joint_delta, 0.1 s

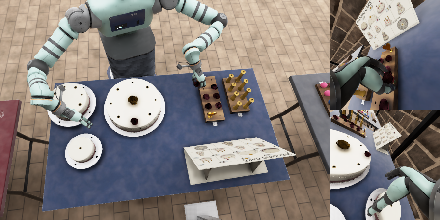R joints 42 65 2 94 118 -103 18, 550 -363 194, -7 11 -99, 81 59 1, 81, tips 13 -10 103, 18 89 104, 3 90 105. L joints 56 68 -43 124 77 -113 121, 521 259 108, 0 0 -100, -92 -38 0, 31, tips 13 -17 105, 18 -60 105, 3 -60 105. Torso joints 151. Base. Camera 991 -172 1117, -35 19 -92, 37 93 5

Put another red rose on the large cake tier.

R500500501500500500500500t500500500i500500500 L550446474521525455509485t500490498i500507499m500505499 B500500500
